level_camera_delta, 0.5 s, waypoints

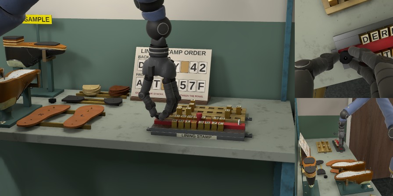R 34 433 1479, 0 100 0, 83 0 -56, 17, tips 0 -20 176, 15 18 177, -15 21 178. Base. Camera 1294, 0 25 97, 100 1 0

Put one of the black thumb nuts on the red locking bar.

R501501502500611500485t500510496i500492498m500490497 B500500500
